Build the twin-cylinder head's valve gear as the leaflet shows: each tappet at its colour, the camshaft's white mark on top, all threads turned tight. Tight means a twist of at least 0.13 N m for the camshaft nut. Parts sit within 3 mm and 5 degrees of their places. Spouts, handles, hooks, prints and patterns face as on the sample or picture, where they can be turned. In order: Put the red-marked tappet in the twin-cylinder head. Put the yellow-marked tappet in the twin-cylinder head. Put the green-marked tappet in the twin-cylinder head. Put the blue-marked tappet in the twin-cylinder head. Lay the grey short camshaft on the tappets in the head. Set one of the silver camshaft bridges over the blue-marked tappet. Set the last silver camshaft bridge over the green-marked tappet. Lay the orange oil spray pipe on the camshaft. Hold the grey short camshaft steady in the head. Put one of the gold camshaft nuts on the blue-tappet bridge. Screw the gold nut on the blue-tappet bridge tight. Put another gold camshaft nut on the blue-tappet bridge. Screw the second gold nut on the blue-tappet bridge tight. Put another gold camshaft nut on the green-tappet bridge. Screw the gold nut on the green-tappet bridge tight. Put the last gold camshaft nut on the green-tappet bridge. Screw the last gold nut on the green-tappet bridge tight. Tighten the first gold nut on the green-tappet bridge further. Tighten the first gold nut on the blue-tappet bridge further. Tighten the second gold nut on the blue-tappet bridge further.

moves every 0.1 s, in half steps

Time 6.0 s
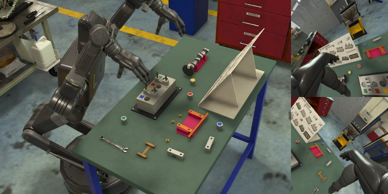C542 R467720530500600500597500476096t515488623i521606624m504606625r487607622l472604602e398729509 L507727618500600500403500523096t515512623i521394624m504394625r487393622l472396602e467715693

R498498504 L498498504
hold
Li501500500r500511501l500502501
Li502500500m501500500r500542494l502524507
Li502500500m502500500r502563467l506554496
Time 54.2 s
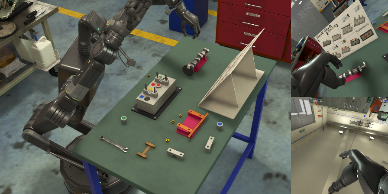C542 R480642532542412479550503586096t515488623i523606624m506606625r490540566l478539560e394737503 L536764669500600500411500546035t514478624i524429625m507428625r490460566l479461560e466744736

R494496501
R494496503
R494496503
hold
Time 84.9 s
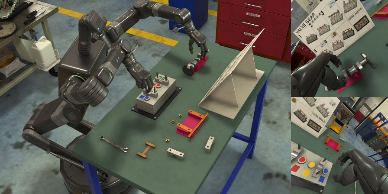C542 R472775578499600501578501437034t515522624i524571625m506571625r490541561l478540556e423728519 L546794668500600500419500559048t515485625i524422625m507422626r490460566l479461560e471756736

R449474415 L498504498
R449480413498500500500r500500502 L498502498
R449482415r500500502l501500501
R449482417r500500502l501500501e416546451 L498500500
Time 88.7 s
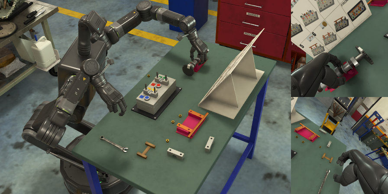C542 R445764531500600500578500437034t515522624i524571625m507571625r490540566l479539559e381757495 L545806667487599509421484559031t515477625i524430626m507431626r490460566l479461560e476757731

Lt500495500i500505500m500506500
Lt500495500i500505500m500501500
Lt499500500i500505500
Li500506500
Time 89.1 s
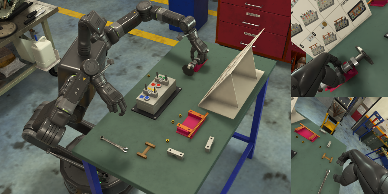C542 R445764531500600500578500437034t515522624i524571625m507571625r490540566l479539559e381757495 L545806667487599509421484559026t515475625i524436626m507432626r490460566l479461560e476757731

Li500506500
Li500506499
Lt500497499i500502499m499502499
Lt501485497i499506498m499507498r500500499l500500499
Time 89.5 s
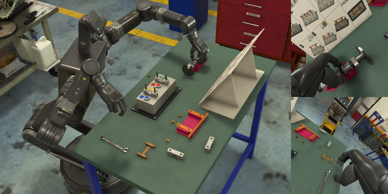C542 R445764531500600500578500437034t515522624i524571625m507571625r490540566l479539559e381757495 L546806667487599509421484559025t515476625i524439626m506433626r490460566l479461560e476757731

Lt502475492i498511496m499512495r500500497l500500497
Lt503469489i497515494m500514494l501500497
Lt502478493i498511496m500510496r500500497
Lt502480494r500500497l501499497
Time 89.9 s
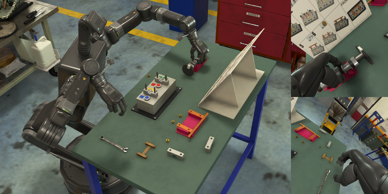C542 R445764531500600500578500437034t515522624i524571625m507571625r490540566l479539559e381757495 L545806668487599509421484559021t515473624i523440625m507434625r490460562l479461557e476757732

hold
Lr500500497l500500498
Lr500499497l500500498
hold
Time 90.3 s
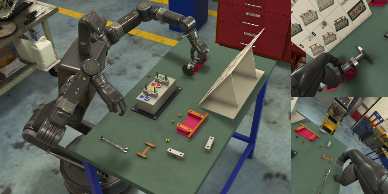C542 R445764531500600500578500437034t515522624i524571625m507571625r490540566l479539559e381757495 L545806668487599509421484559021t515473624i524440625m507434625r490460559l479461554e476757732

hold
L498494500t501480494r500499498l500499498
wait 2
L498482500r499499499l500499499
L498470500
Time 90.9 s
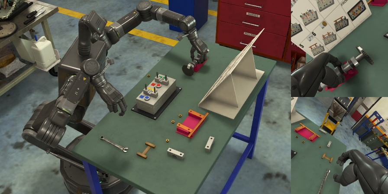C542 R445764531500600500578500437034t515522624i524571625m507571625r490540566l479539559e381757495 L545806668486599509421484559022t515473624i524439625m507434626r490458556l478459551e476757731

L500454500t501478493m499511495r499498499
L496442498t502476492i498513495m499513494
L487428487t503473491i498514495m499514494e497472490
L474426474500500498500t503472490i498515495m499515494e497466488
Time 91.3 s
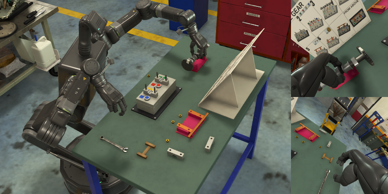C542 R445764531500600500578500437034t515522624i524571625m507571625r490540566l479539559e381757495 L544795666487599508421485559021t514473624i524439625m506434626r490457556l478459551e475754731

L463430461498500496500e495470492
L456438452i497515494e495470490
L454442450498500498500e497470486
L452442450498500498500e497472486
